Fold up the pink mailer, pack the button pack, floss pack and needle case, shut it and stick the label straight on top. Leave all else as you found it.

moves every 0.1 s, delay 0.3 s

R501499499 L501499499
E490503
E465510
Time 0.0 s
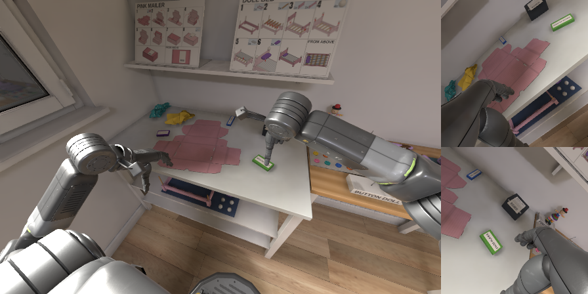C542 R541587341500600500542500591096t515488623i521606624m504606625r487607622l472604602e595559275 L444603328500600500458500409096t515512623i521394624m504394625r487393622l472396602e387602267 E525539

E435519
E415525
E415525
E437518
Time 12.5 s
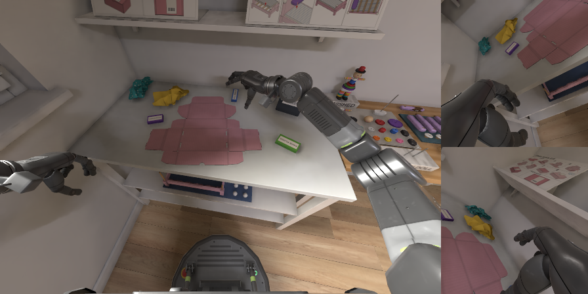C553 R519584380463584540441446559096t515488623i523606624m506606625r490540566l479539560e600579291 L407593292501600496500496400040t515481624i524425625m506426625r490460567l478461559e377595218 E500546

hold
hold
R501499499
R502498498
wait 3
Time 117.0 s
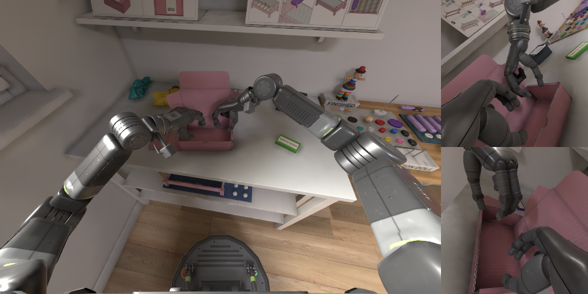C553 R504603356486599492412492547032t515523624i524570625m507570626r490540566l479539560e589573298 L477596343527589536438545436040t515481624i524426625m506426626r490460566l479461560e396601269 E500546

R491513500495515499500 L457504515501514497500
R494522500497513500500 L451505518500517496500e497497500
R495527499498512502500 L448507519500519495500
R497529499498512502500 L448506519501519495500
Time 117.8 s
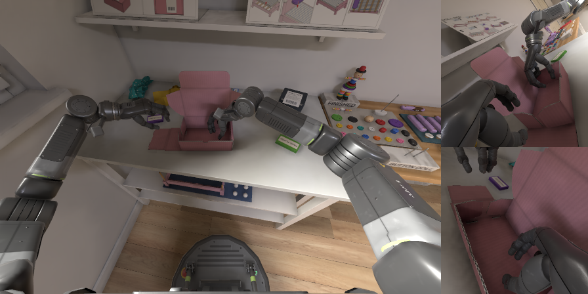C553 R496616356484598486440502580032t515523624i524570625m507570626r490540566l479539560e584576300 L441599356549585520422553467040t515481624i524426625m506426626r490460566l479461560e387591267 E500546

R502517498 L475526502
R502518497 L484518502
R503517497m499503502
hold
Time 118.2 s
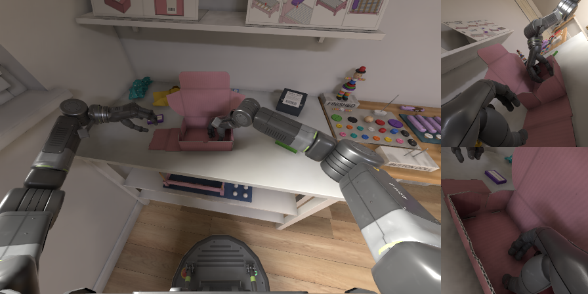C553 R495623356482597487443500582031t515523624i524570625m507568624r490540566l479539560e584580299 L427608359553583517421555473040t515481624i524426625m506426626r490460566l479461560e390590273 E500546

Rt500502500i500499500m500502502
Rt501506499i499497499m500500501r500500498l500501498
Rt501510498i499496499m500498500r500500497l501500497
Rm499498501r500500497l501500497
Rt501511498i500497500m499497501r500500497l501500497 L501498502
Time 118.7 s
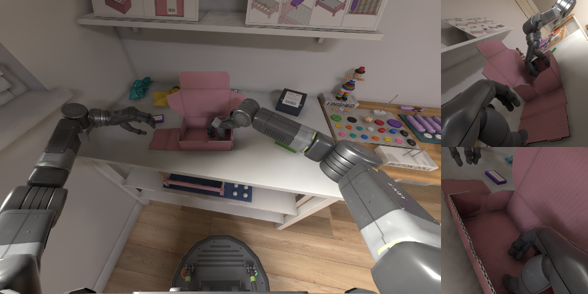C553 R495623357482598488443500582031t515523624i524570625m506568623r490540566l479539560e583581299 L424611360552584517421555473040t515481624i524426625m506426626r490460566l479461560e391590274 E500546

Rr500500497
Rt500505500i500499500r500500497l500500498
Rt499501500i500502500m500500502r500500497l500500498 L502499501
Rt499499501l500501498
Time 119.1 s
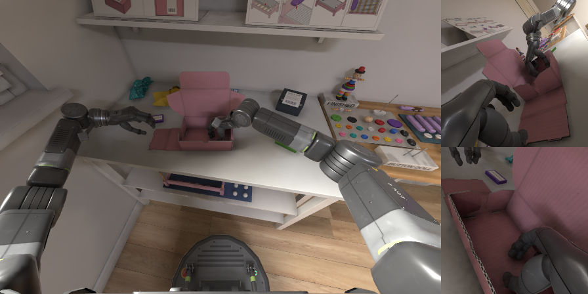C553 R495623357482598488443500582024t516527623i523566624m506568622r490540562l479539556e583581299 L424611360552584517421555473040t515481624i524426625m506426626r490460566l479461560e391590274 E500546

Rt499498501i500503501m500501503r500501499
Rt499496501m500502503r499502501l500501501 L501504499
Ri501502501r499501502l500500502 L501516496500499500500
Rt499495501r500500503l500500503 L502524494500498500500
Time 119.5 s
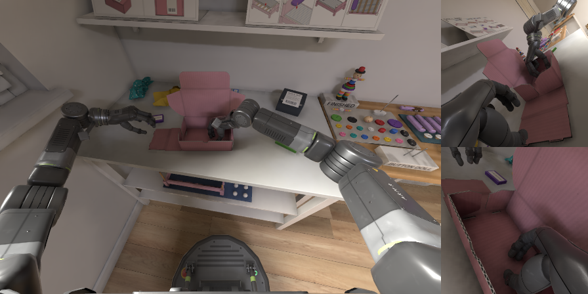C553 R495623357481598488443499582022t516530623i523566624m507567622r490540559l479540553e583581299 L425611361552584517421555473040t515481624i524426625m506426626r490460566l479461560e392590275 E500546

Rr500499503l500499502 L503520495
Ri500501500l500499502 L505510499
Rm500503503r500500502 L508504500
Rl501500502 L510501500
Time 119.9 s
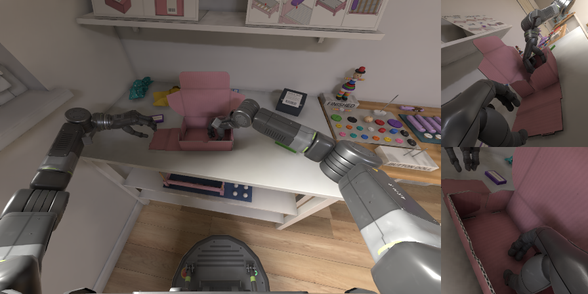C553 R495623357481598488443499582023t517530623i524569626m507567622r490541561l479540556e583581299 L425618359552584518421555471040t515481624i524426625m506426626r490460566l479461560e392594272 E500546

Rt499495502 L511499500
Rr500500501 L509499500
L506499500
L504499500t501496500
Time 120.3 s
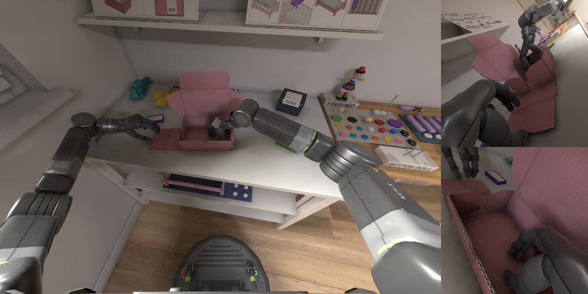C553 R495623357481598488443499582024t517529623i524570626m507567622r490541564l479539558e583581299 L428619359552584518421555471040t515481624i524426625m506426626r490460566l479461560e393595271 E500546

L503497501t502494500
L503494501
L504491500t503492499
L505488500t503491499
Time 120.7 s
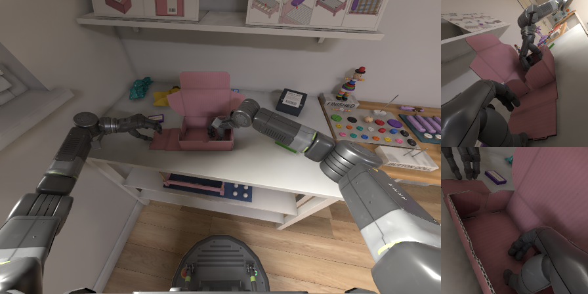C553 R495623357481598488443499582024t517530623i524570626m507567622r490541564l479539558e584581299 L429619359551584518421554471044t513485625i524426625m506426626r490460566l479461560e393595271 E500546

Rr500500501 L506485500t503490499e496495500
L509482501t504488499e495494500
L513480501t504487499
L518481500t504486499
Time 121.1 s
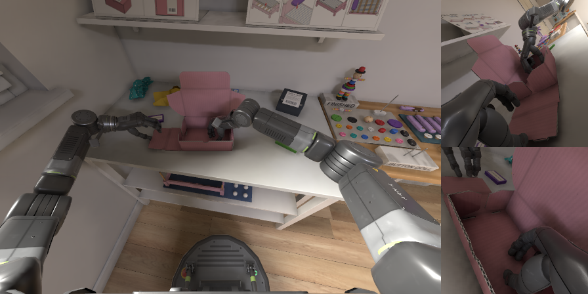C553 R495623357481598488443499582024t517530623i524570626m507567622r490541564l479539558e584581299 L430616359551584518421554471045t513486625i524426625m506426626r490460566l479461560e392594271 E500546

L523481500t505485498
L527485500t505485498
L527492501t504487498
L516495501
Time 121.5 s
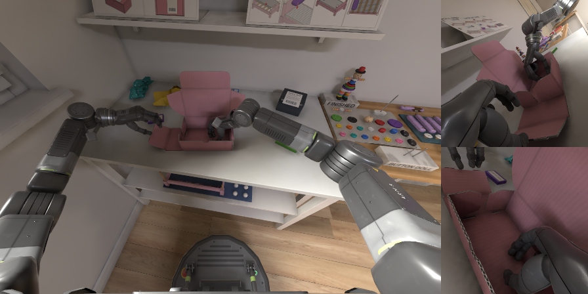C553 R495623357482598488443499582024t517530623i524570626m507567622r490541565l479539558e584581299 L433608359551584518421554471045t513485625i524426625m506426626r490460566l479461560e391592271 E500546

L494494501t498506501
L474498500500500501500t497510502
L463510498499500503500
L466516498498500505500
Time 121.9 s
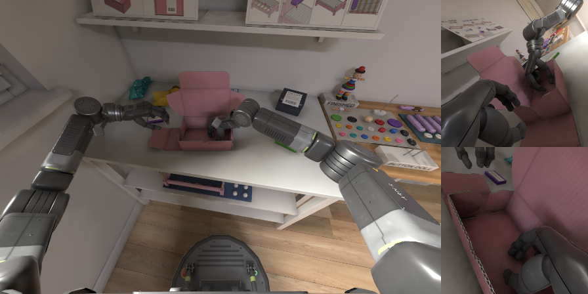C553 R495623357481597488443499582023t517530623i524570626m507567622r490541565l479539558e583581299 L441604359551584518421554471030t518470623i524426625m506426626r490460566l479461560e391592272 E500546

L481511498
L494503500t500501500
hold
hold
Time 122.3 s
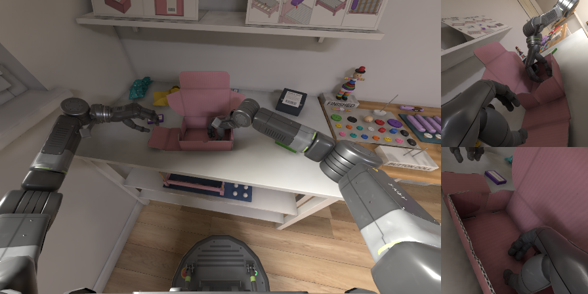C553 R495623357481598488443499582023t517530623i524570626m507567622r490541565l479539558e583581299 L429607358548586517419551471039t515480625i524426625m506426626r490460566l479461560e389590272 E500546

L502504500t500501500i500499500m500499500
L503509499501500499500t500507500i500493500m500493500
L503512499501500498500t500510500i500490500m500490500
L503512499501499498500
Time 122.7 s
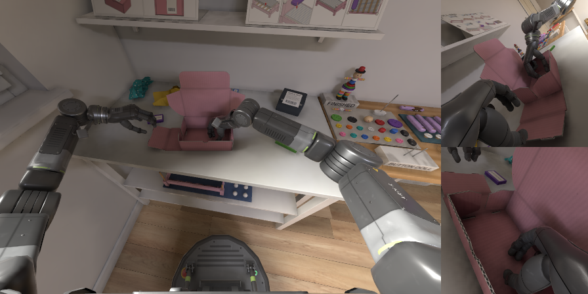C553 R495623357481597488443499582023t517530623i524570626m507567622r490541565l479539558e583581299 L427608358547587516419550471040t515481625i524426625m506426626r490460566l479461560e389590272 E500546

L503511500
L503511499501500499500
L503511500501500498500
L504510500
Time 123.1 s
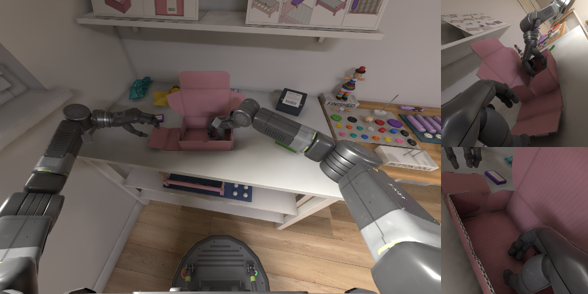C553 R495623357481598488443499582023t517530623i524570626m507567622r490541565l479539558e583581299 L428613358549585518420552471058t515490625i524416625m506416626r490460566l479461560e390593270 E500546

L511506500
L517500500
L518493500499500502500e498498500
L514488501499500504500
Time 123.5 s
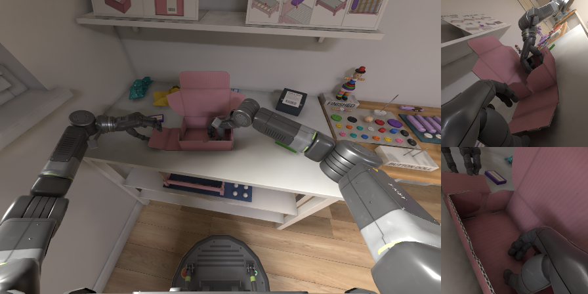C553 R495623357481598488443499582023t517530623i524570626m507567622r490541565l479539558e583581299 L429617358551584519421554471060t515490625i524416625m506416626r490460566l479461560e391595270 E500546

L511485501498500506500
L513486501498500506500
L520484501497500509500
L527481501496500511500t501498500
